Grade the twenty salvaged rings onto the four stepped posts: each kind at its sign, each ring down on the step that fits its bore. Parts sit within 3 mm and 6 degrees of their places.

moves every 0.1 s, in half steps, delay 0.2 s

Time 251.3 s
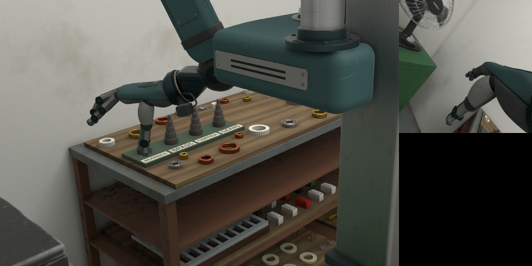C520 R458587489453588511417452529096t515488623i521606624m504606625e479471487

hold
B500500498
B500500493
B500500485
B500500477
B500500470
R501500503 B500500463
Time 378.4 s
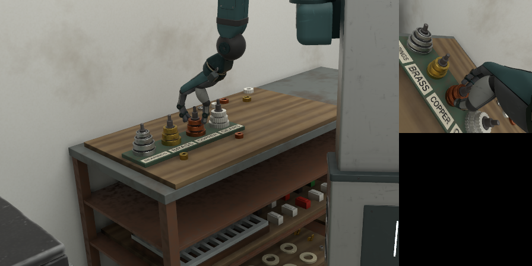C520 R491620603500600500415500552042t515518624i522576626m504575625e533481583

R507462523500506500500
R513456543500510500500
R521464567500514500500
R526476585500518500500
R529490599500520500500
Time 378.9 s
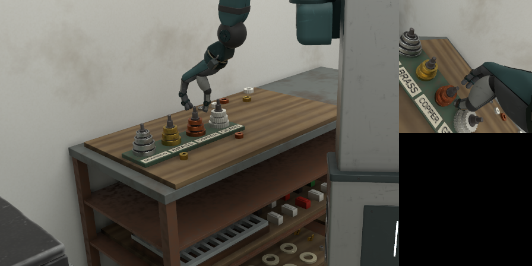C520 R494611612500600500419500558040t515519624i522574626m504575625e538473586

R532502604500520500500
R533508607500520500500
R533510607500520500500
R533512607502518501500
R535512607502518501500
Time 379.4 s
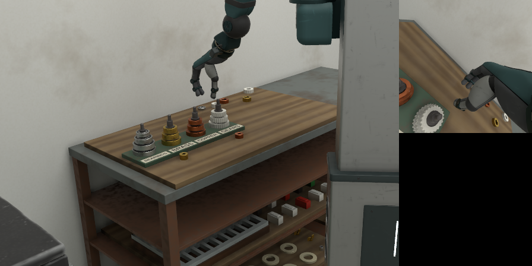C520 R501611639500600499431500573040t515519624i522574626m504574625e547477598

R536512605500518500500
R534512605500516500500
R534514605502514501500
R532516602502514501500
R528526590502512501500
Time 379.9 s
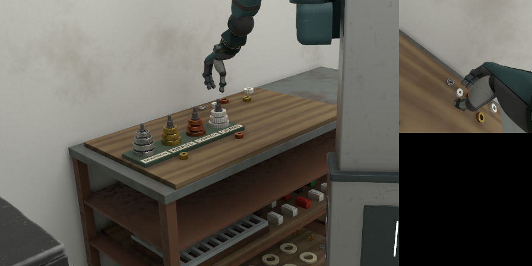C520 R510615667500600500444500583040t515519624i522574626m504574625e555487609

R524534572502510501500
R517534544
R509526518
R503514503
hold
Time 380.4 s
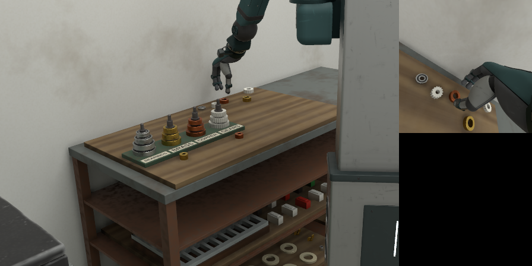C520 R514623683500600500450500586040t515519624i522574626m504574625e559500614

R500500500500500500500
hold
hold
R500514500
R500528500
R501532498
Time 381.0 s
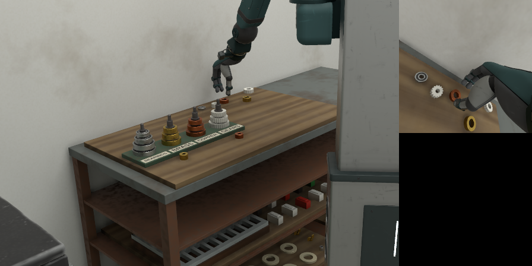C520 R514624683500600500450500586040t515519624i522574626m504574625e559502614

R500526500
R500518500
R500510500
hold
hold
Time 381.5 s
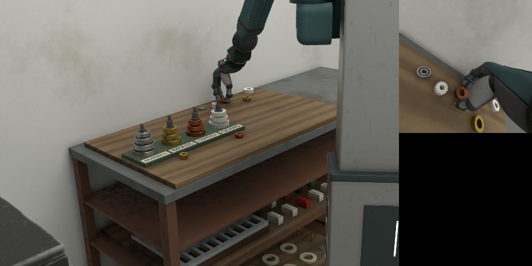C520 R514631683500600500450500586040t515519624i522574626m504574625e559508614

Rt500506500i500494500m500495500
Rt500510500
Rt500505500i500493500m500495500
Rt500505500i500494500m500495500
Rt500499500i500498500m500495500
Rt501505499i499496499m500499500
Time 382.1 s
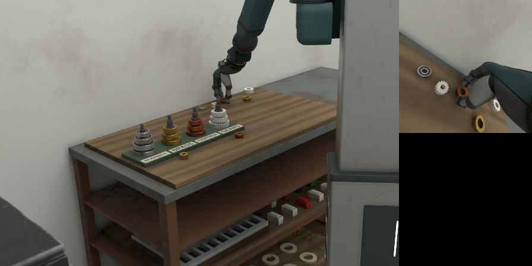C520 R514631683500600500450500586028t515525625i522568626m504569625e559508614

Rt501510498i499494498m500500499
Rt501513497i499492498m500500499
R502498501m500498499
R500488500t501512497i500491498m500496499
R499474496i500490497
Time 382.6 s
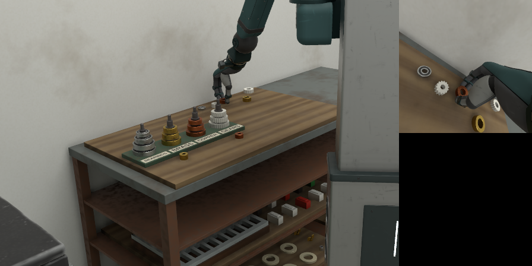C520 R514631683500600500450500586025t515527624i521567626m504567625e559508614

R495458477500498500500
R487444457500494500500
R479444431500490500500t501513497
R475452413500488500500
R472460404498486499500
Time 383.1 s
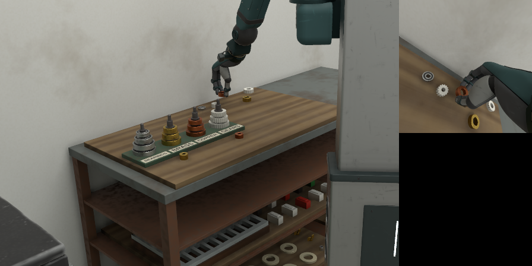C520 R513621677500600501447499585024t515527624i522566625m504567625e557493611

R469464400498484499500
R468466398498484499500
R468466398498484499500
R468466398498482499500
R468466396498482499500
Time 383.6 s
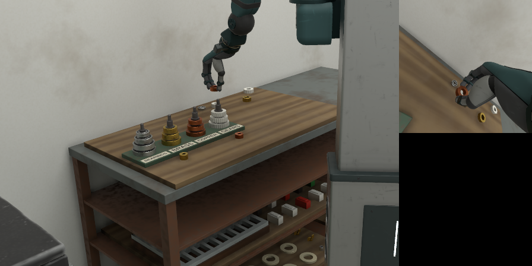C520 R505610651500600500436500577024t515527624i522566625m504567625e550476601

R468466398498482499500
R468466398500480500500
R468466396500480500500
R468466398498480499500
R471472407498482499500
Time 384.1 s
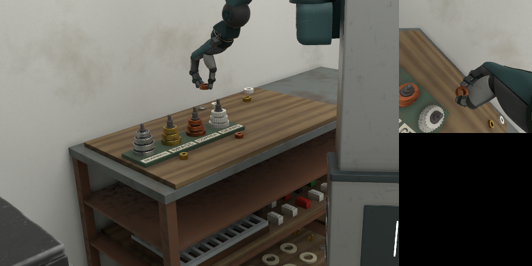C520 R498601624500600501423499564024t515527624i522566625m504567625e545464587

R474482421500484500500
R481504445500488500500
R488528468498494499500
R494552485498498499500
R498564495
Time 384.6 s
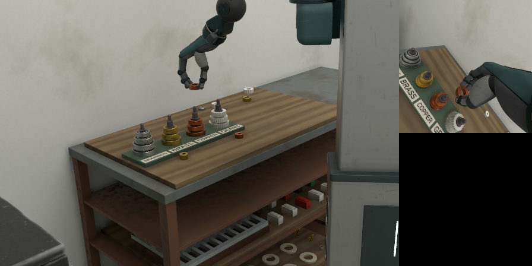C520 R492597605500600501415500553024t515527624i522566625m504567625e540462579

R498554499
R501534498
R501516498
hold
hold
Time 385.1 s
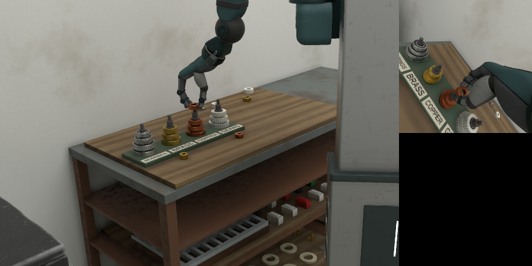C520 R491610604500600500415500552024t515527624i522566625m504567625e536472581

hold
hold
R503502499t502514497
R503506497
R501508498
R500510500
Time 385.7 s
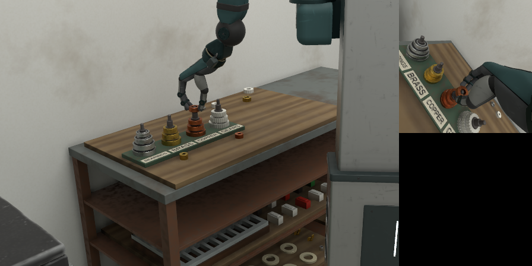C520 R492611603500600500415500552024t515527625i522566625m504567625e535473581

R500510500
R500510500
R501510498
R503510499
R502510501
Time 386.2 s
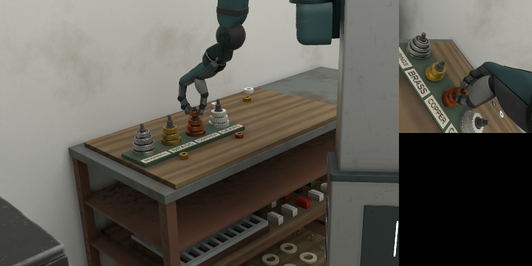C520 R491614603500600500415500552024t515527625i522567625m504567625e534475582

R500508500
R500504500
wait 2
Rt501507499i499495499m500498500
Rt500499500i500499500m500499500
Rt500498500i500502500m500502500
Rt500496500i500504500m500504500
Rm500504500
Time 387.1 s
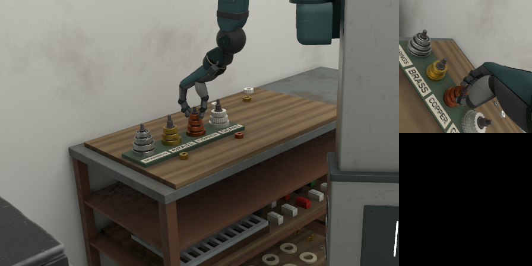C520 R492616603500600500415500552026t515526625i522567626m503567625e534477582

Rm500502500
hold
hold
R500494500t500496500i500504500m501504500
R502482501
R505468510500502500500t500495500i499505500m500505500
